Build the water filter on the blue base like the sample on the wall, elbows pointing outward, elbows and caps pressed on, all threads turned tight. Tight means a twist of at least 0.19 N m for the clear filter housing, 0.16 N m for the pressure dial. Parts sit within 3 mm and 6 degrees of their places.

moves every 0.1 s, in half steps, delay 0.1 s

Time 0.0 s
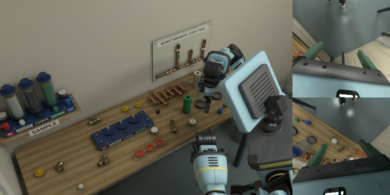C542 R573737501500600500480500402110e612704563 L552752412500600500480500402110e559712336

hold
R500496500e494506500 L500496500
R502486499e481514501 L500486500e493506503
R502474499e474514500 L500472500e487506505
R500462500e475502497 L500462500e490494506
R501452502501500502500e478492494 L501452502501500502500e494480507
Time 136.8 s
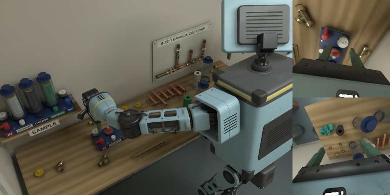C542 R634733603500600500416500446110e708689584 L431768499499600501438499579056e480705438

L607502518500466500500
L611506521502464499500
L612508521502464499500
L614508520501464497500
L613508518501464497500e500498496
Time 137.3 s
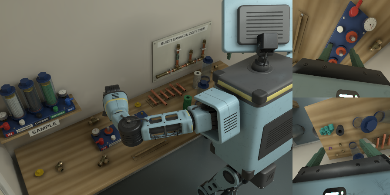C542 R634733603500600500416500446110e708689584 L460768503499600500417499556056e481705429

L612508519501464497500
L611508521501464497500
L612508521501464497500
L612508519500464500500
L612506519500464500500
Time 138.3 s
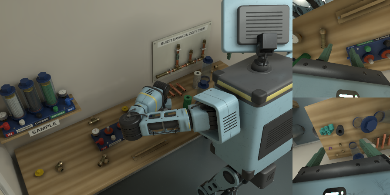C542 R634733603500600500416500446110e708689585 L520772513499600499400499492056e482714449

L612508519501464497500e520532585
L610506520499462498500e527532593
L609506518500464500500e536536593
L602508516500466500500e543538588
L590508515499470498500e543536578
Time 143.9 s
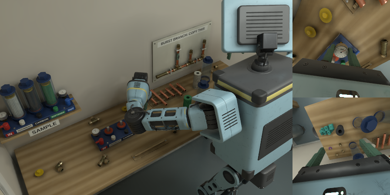C542 R634733603500600500416500446110e708689584 L488776538500600500589500454041e486722461

hold
L501500502
hold
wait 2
L501506497
L500512496
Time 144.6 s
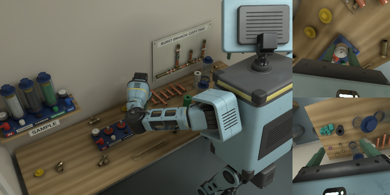C542 R634733604500600500416500446110e708689584 L488776538500600500589500454041e486722461

L499520498
L500524500
L502524499
L499520498
L499514498
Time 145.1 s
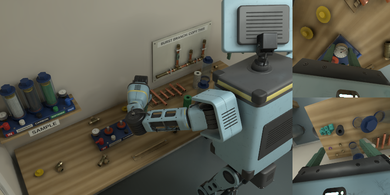C542 R634733604500600500416500446110e708689584 L488782538500600500589500454041e487725461

hold
hold
hold
L502504499
L500502500500508500500
L500502500500546500500
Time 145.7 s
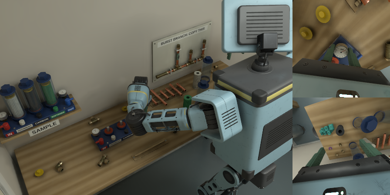C542 R634733603500600500416500446110e708689585 L488782538500600500589500454041e487725461

L500502500500586500500e496486500
L500502500498606501500
L500502500498610501500
L498502501498610501500
L498502501498610501500
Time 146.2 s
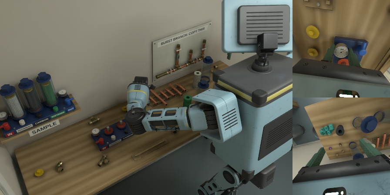C542 R634733603500600500416500446110e708689584 L489782538500600500535500406041e486722461

L498502501498610501500e495486504
L498502501498610501500
L498502501498610501500
L499502503496610502500
L499502503496610502500
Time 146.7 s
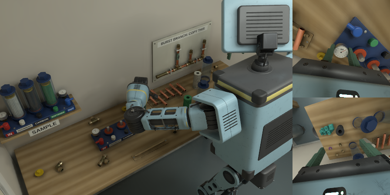C542 R634733603500600500416500446110e708689585 L488782537501600501438501421041e485720460

L499502503496610502500
L499502503498610501500e499486507
L500500504499610503500
L500500504499610503500
L502500504499610503500
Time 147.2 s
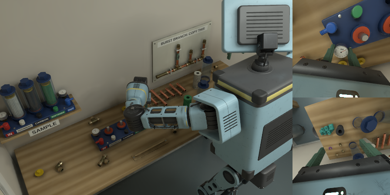C542 R634733603500600500416500446110e708689584 L488782537501600500403501522041e484717461

L502500504499612503500
L502500504500612500500
L502500504500610500500e497488503
L503500503500610500500
L503500503500610500500
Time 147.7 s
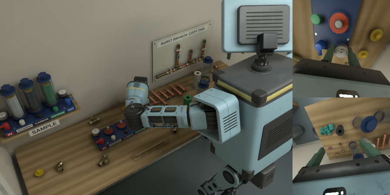C542 R634733603500600500416500446110e708689585 L488783538500600500469500595041e484715462

L503500501500610500500
L503500501498610501500
L503500501498610501500e500490504
L502500499498610501500
L502500499498610501500
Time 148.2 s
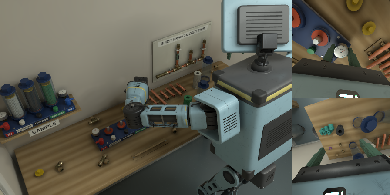C542 R634733603500600500416500446110e708689584 L488783538500600501565499576041e484713462

L502500499496610502500
L502500499496602502500
L501500497496564502500
L501500497498524501500
hold
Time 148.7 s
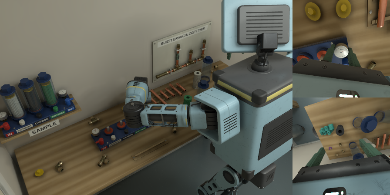C542 R634733604500600500416500446110e708689584 L488783538501600501600499507041e484713462

hold
L501500497498500501516
hold
hold
hold
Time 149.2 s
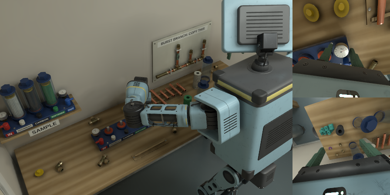C542 R634733603500600500416500446110e708689584 L488783538500600500600500505057e484713462

L498500501501490502500
L498500501501450502500e499496503
L500500500500406500500
L500500500500386500500
L500500500500382500500
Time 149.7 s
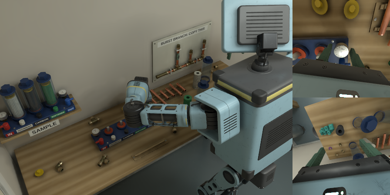C542 R634733603500600500416500446110e708689585 L488783538500600500591500541057e484713462

L500500500503382501500e500502500
L500500500503382501500
L500500500500380500500
L500500500500380500500
L500502500502382499500e502504499
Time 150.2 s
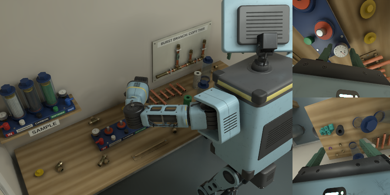C542 R634733603500600500416500446110e708689585 L488783538500600500493500600057e484715462

L500500500503382501500
L500500500501382502500
L502502499500382500500
L500500500502382499500e499506498
L500500500502382499500
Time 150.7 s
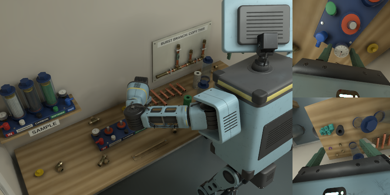C542 R634733604500600500416500446110e708689584 L488783538500600500408500539057e484717462

L500502500500382500500
L500500500501382502500
L500500500501380502500e502504499
L500500500502382499500
L501500502502382499500
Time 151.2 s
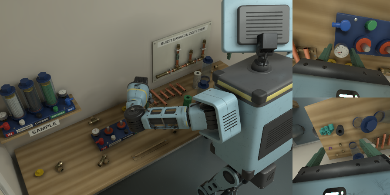C542 R634733603500600500416500446110e708689584 L488783538500600500417500444057e485719461

L502502499502382499500
L500500500503382501500e501506497
L500500500501382502500
L501498502500382500500
L500500500502380499500
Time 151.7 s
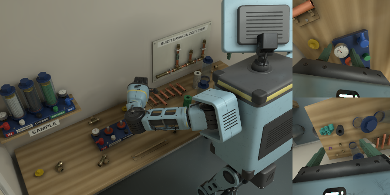C542 R634733603500600500416500446110e708689584 L488783538500600500513500401057e486722461

L500500500503382501500e501508497
L500500500501390502500
L500500500500430500500
hold
L500500500500496500500
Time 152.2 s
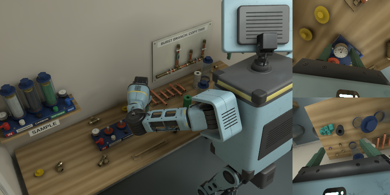C542 R634733604500600500416500446110e708689585 L488783538500600500589500455057e486724461

hold
hold
L500500500500502500479
hold
hold
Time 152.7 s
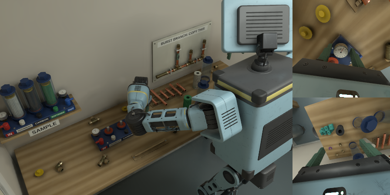C542 R634733604500600500416500446110e708689585 L488783538500600500589500455043e487724461

hold
L500500500500506500500
L500500500500544500500
L500500500500586500500
L500500500499606498500
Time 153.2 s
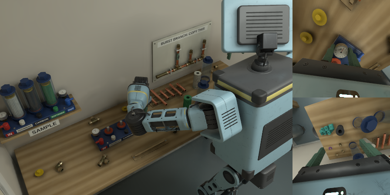C542 R634733603500600500416500446110e708689585 L488783538500600500570500429041e486724461

L500500500497610499500e494484502
L500500500498610501500
L498500501498610501500
L498500501497610499500
L498500501497610499500
